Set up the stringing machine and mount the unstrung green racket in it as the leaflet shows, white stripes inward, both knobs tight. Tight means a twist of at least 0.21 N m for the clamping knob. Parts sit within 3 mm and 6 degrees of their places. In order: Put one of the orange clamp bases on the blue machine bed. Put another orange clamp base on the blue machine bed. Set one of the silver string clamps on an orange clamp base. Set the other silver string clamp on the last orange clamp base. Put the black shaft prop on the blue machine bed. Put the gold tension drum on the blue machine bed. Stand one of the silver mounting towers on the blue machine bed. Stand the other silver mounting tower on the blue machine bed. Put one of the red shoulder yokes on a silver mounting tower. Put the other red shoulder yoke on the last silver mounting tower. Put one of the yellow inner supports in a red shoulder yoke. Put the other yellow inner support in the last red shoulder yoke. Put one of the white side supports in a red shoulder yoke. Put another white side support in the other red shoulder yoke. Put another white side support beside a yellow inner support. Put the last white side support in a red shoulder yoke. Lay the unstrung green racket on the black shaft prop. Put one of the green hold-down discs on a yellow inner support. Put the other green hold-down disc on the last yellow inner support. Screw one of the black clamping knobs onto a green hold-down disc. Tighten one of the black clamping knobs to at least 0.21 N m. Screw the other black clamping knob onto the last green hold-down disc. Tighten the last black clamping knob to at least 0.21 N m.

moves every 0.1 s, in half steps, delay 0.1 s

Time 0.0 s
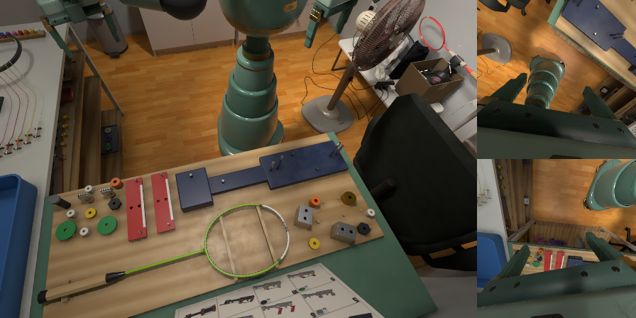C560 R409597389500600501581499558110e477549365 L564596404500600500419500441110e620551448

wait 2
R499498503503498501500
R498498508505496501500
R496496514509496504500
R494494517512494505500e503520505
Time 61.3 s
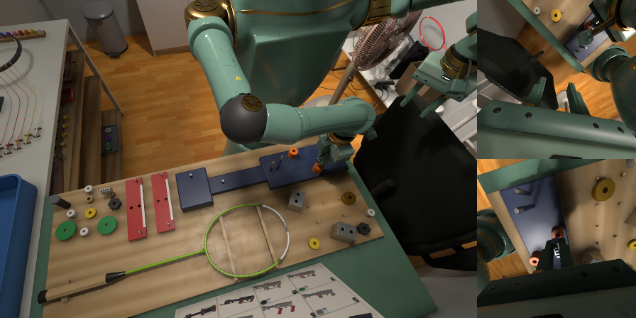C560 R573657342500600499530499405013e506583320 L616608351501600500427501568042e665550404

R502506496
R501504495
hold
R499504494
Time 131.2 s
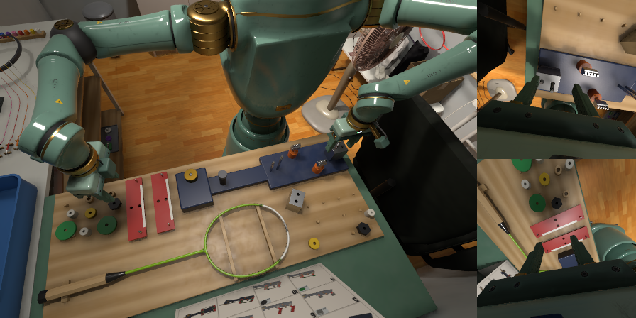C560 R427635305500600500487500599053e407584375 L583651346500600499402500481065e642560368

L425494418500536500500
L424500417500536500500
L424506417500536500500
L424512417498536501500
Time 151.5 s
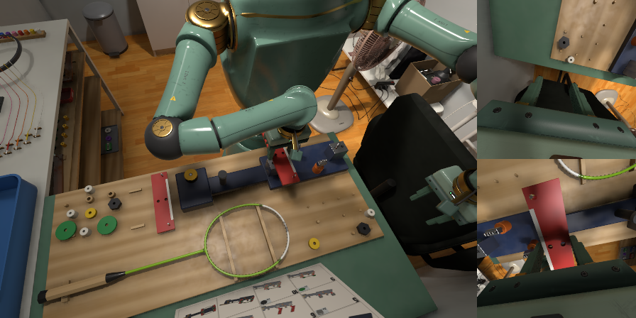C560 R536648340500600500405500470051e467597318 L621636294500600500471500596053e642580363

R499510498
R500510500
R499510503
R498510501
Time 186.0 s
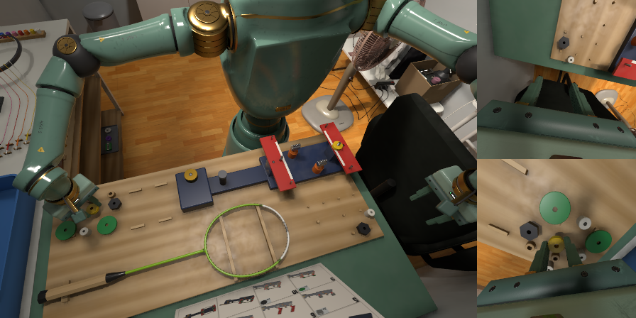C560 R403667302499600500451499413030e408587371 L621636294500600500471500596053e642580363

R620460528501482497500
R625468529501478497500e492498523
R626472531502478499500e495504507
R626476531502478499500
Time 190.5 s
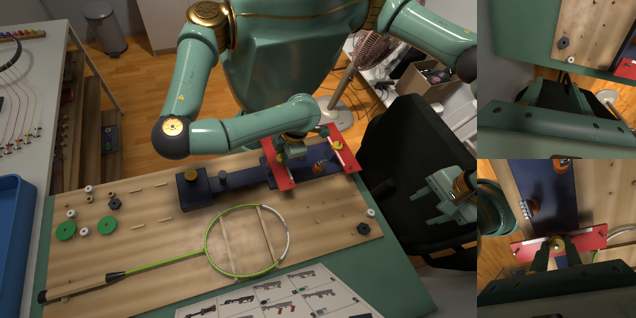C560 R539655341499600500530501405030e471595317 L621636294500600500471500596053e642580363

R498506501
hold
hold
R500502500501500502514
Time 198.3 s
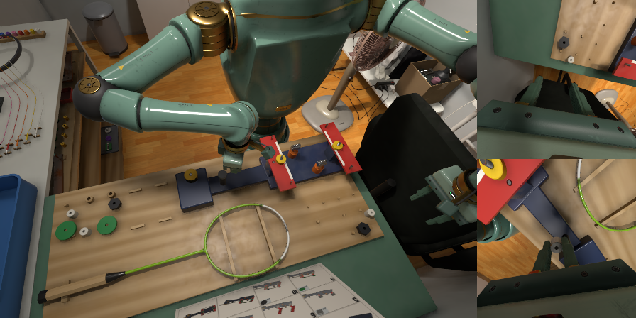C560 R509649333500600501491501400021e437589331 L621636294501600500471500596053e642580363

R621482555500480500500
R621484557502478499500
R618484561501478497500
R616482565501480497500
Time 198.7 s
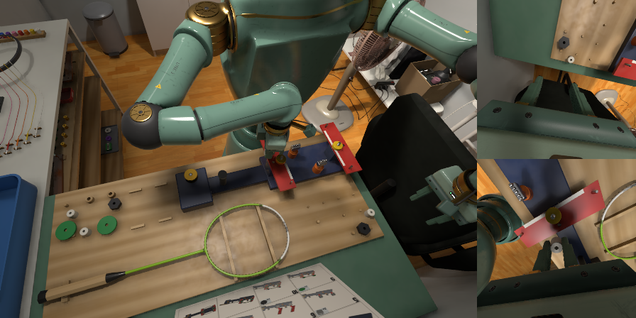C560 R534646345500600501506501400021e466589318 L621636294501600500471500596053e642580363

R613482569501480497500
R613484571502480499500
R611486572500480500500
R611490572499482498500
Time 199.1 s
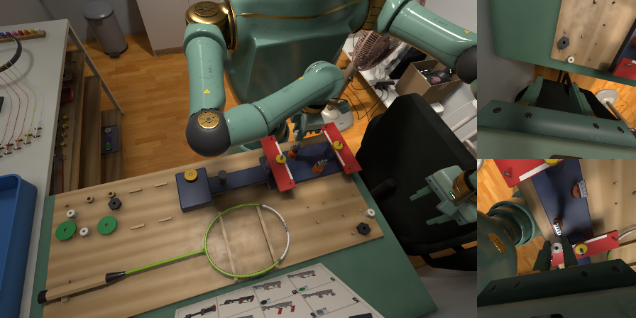C560 R556643360500600501520501402021e497588317 L621636294500600500471500596053e642580363

R610498571501484497500
R605506566501486497500
R583520549501490497500
R557530532
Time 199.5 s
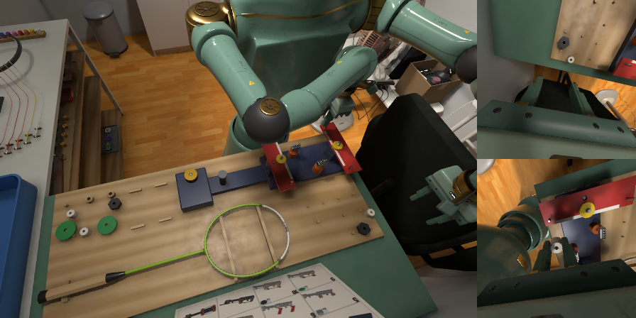C560 R577644373500600501529501404021e521588325 L621636294500600500471500596053e642580363

R531526514501498497500
R515514505
hold
R501502502
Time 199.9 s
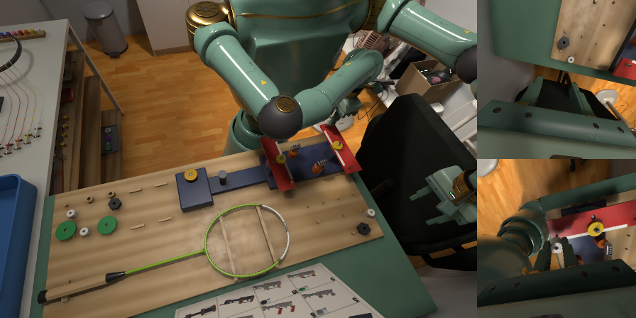C560 R581647375501600501530501405021e525590328 L621636294500600500471500596053e642580363

hold
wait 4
R500502500
R499506498499500503500
R499510498
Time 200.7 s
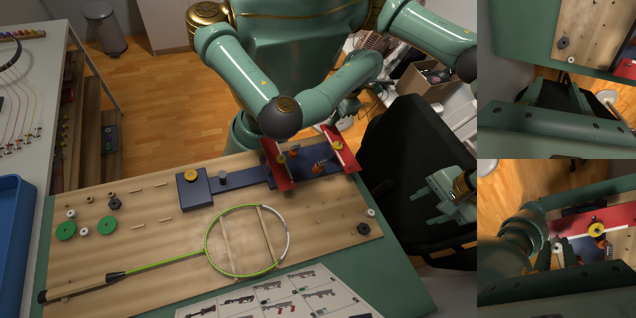C560 R581648375501600501530501405021e525591328 L621636294500600500471500596053e642580363

R500510500499500503500
R498510501
R498510501
R499512503
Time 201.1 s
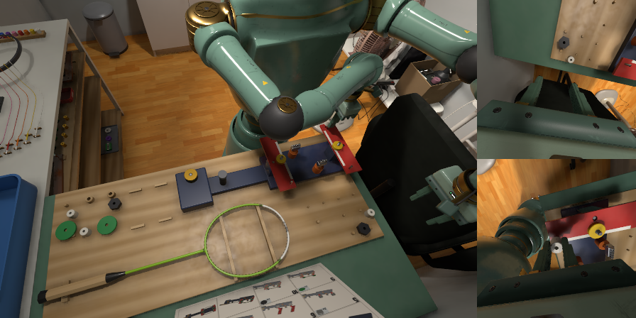C560 R581650375499600501530501405021e525592328 L621636294500600500471500596053e642580363

R500512500
R500512500
R498512501
R498512501
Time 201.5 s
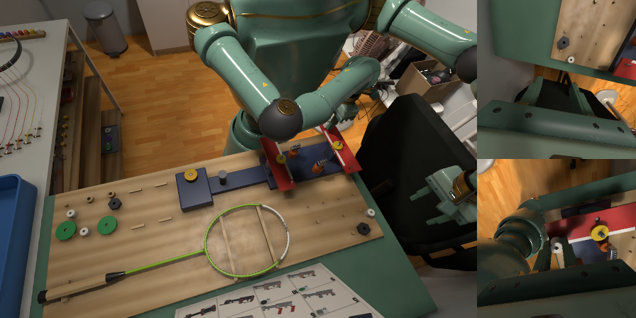C560 R581653375499600501530501405021e525593328 L621636294500600500471500596053e642580363

R500508500
R500504500
hold
hold
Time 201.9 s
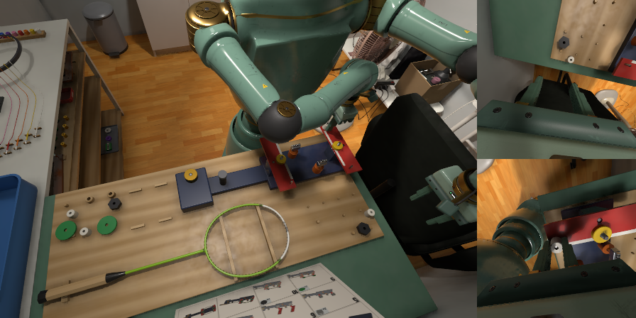C560 R581655375499600501530501405021e525594328 L621636294500600500471500596053e642580363

hold
R498500501500500500515
hold
hold
hold
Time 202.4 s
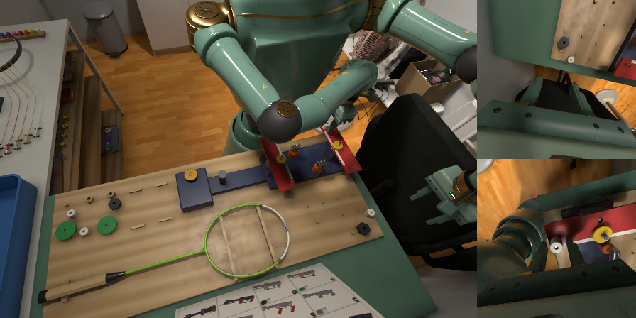C560 R581655375499600501530501405036e525594328 L621636294500600500471500596053e642580363

R501498502
R501484502
R501462502e502482499
R501438502e497470495
R498422501499500498500
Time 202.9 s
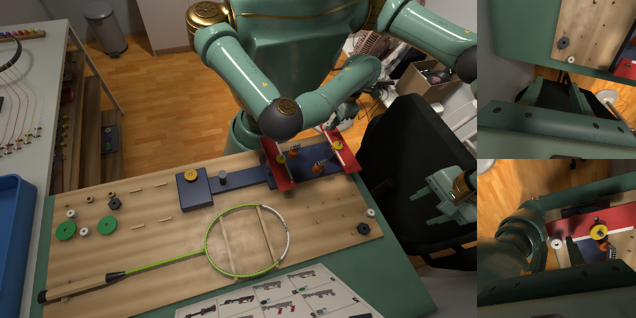C560 R581648375500600501530501405036e525591328 L621636294500600500471500596053e642580363

R500426500
R500444500499500498500
R501466502
R498482501
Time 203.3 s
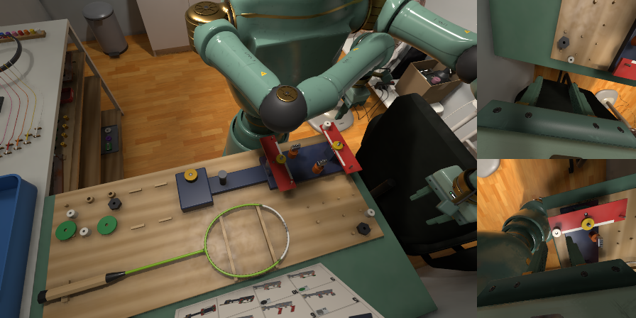C560 R581636375501600500530500405036e525583328 L621636294500600500471500596053e642580363

R498492501
hold
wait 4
R501498502
hold
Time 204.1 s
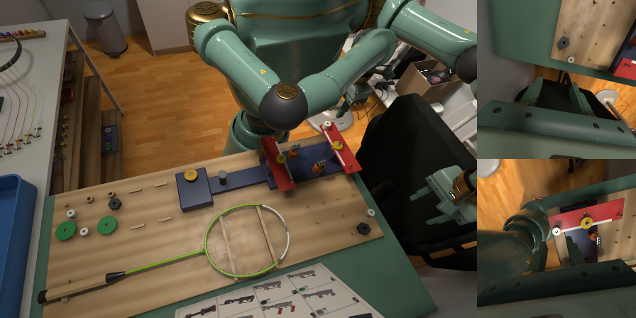C560 R581635375501600500530500405036e525582328 L621636294500600500471500596053e642580363

hold
hold
B500494504
B499481514
B499467524
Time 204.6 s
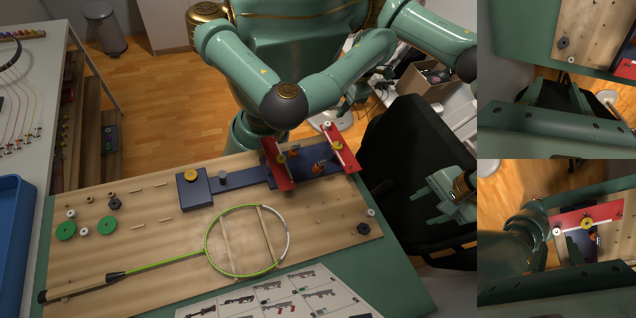C560 R580635375500600500531500405036e523582327 L621636294500600500471500596053e640580364

B499460528
B499462527
B499473520
hold
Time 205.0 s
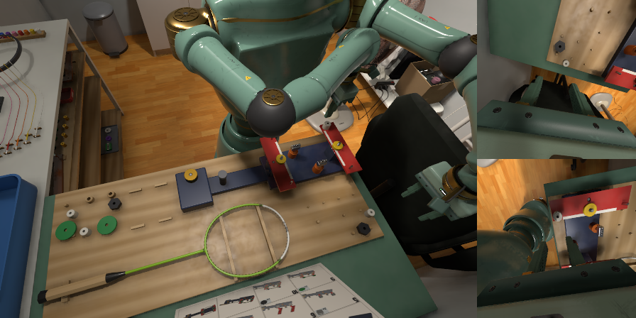C560 R569635374501600500538500408036e517582322 L615635297501600500464500593053e630580368

hold
hold
hold
hold
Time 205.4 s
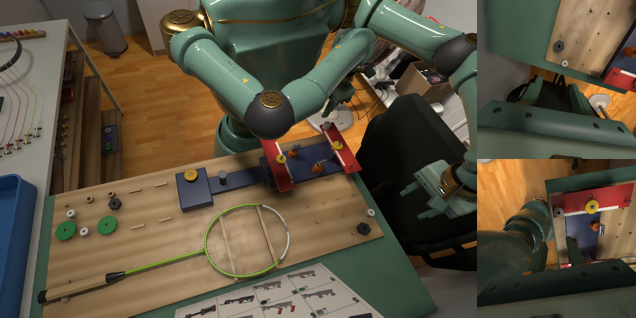C560 R569635374501600500539500408036e517582322 L616636298500600500463500593053e630580368

hold
hold
R484482493
R465468479500502500500
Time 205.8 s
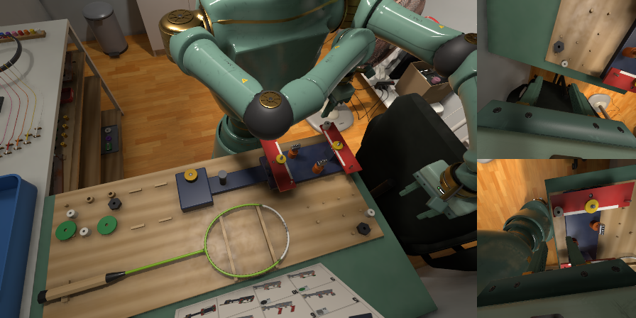C560 R568635374501600500539500408036e516581321 L616636297500600500463500593053e630580368

R435472455500504500500
R410486436500506500500
R397500425500506500500
R395510422501508502500e372514454
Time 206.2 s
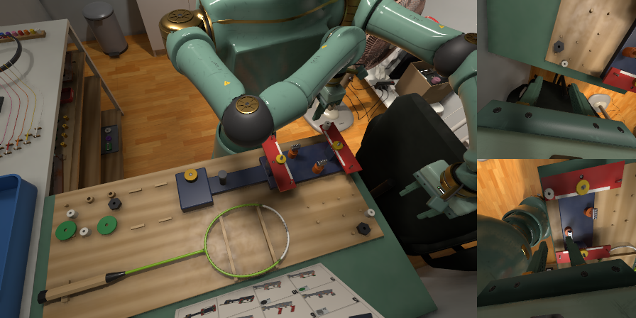C560 R554630363502600500536500407036e497579311 L616636297500600500463500593053e630580368

R395518422501510502500
R395522422499510503500
R392522421499510503500
R392522424499510503500
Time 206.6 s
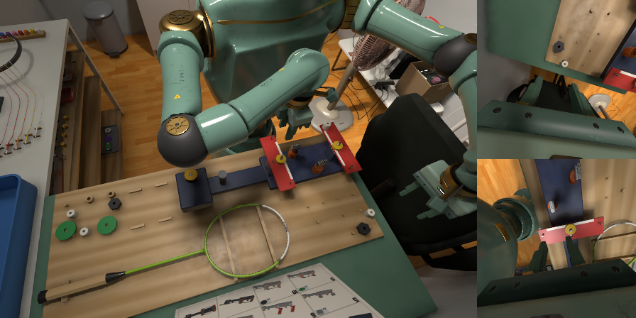C560 R533634346501600500530500405036e467582306 L616636297500600500463500593053e630580368

R391522427501510502500
R390524429501510502500
R388524430499512503500
R388524433498512501500
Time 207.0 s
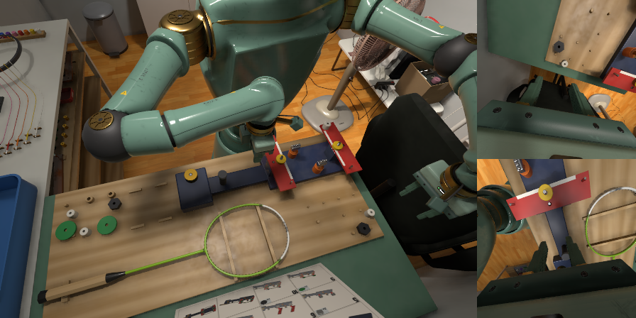C560 R511638331501600501523501403036e436584313 L616636297500600500463500593053e630580368

R385522437498512501500
R382524439499510503500
R381524442499510503500
R380524444499512503500
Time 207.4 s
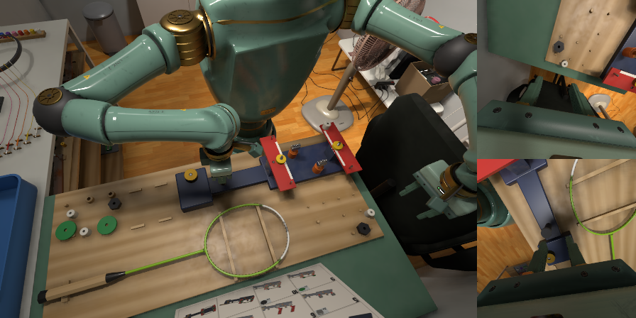C560 R488643317501600500515500401036e413585330 L615636297500600500463500593053e630580368

R380524447498512501500
R377524451498512501500
R375524454501512502500
R376524456501512502500
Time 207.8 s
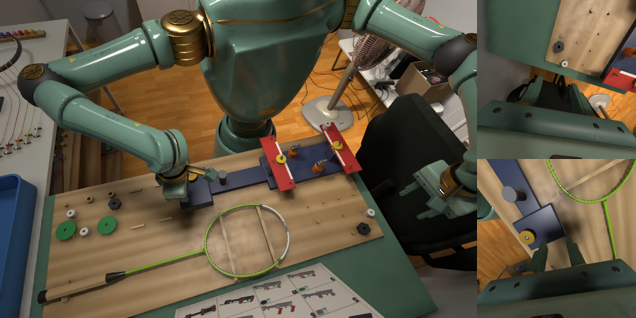C560 R463648306501600500506500400036e401586347 L615636297500600500463500593053e630580368

R375524459498510501500
R372524463498510501500
R372522465499510503500
R371524468499512503500
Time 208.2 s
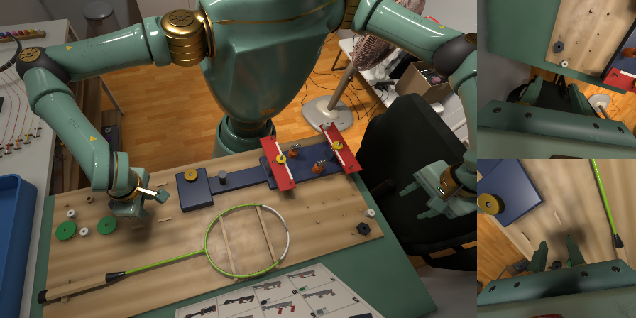C560 R438653297501600501499501400036e396586357 L615636298500600500463500593053e630580368

R372526470499510503500e492504518
R373528472498510501500e497506506
R375536471498508501500e501504495
R383542473498508501500e508502482
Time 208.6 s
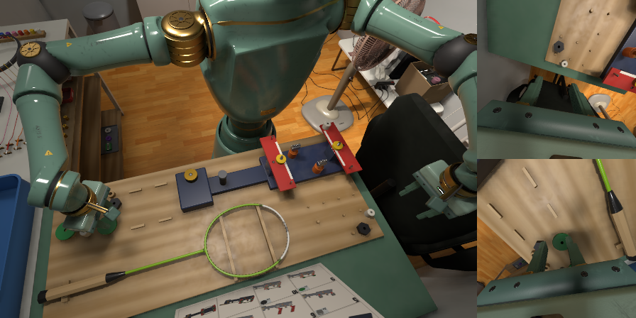C560 R412659290501600501491501400036e395586358 L615636297500600500463500593053e630580368

R410546480499506503500e510504473
R441546486e513506474
R469534490e508504482
R485518495e506502490
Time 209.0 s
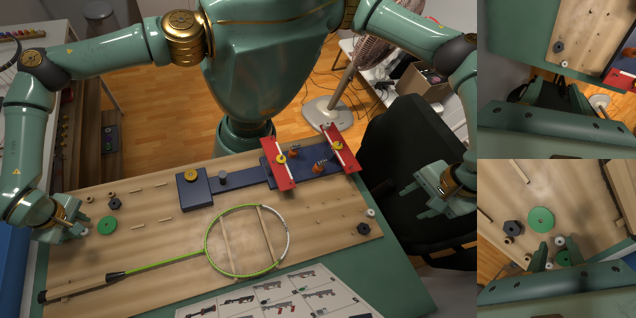C560 R396668286501600501488501401036e397587353 L615636297501600500463500593053e630580368

R495506499e502500499
R497500499498500501500e501500502
Re499502503
hold
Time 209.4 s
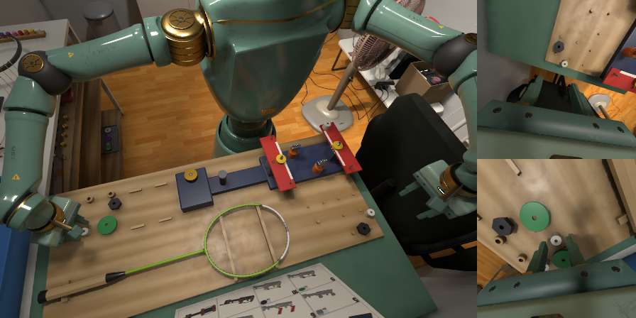C560 R395670285500600500488500401036e398588353 L615636297500600500463500593053e630580368

hold
hold
hold
R501514502e504492491
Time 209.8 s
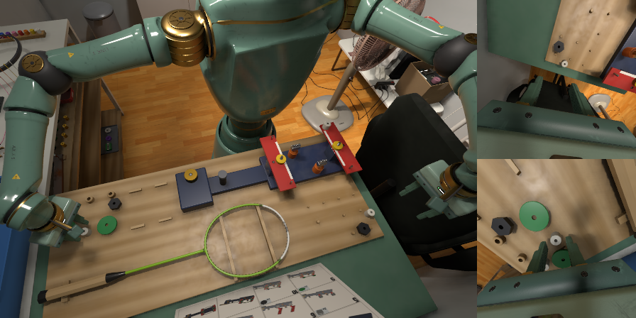C560 R395670285500600500488500401036e398588353 L615636297500600500463500593053e630580368

R504528502
R502532503
R501526502
R498512501498500501500
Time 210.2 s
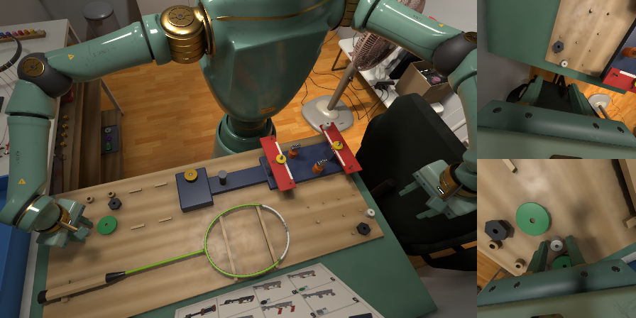C560 R395676286500600500488500401036e399588350 L615636297500600500463500593053e630580368

hold
hold
R500498500500500500464
hold
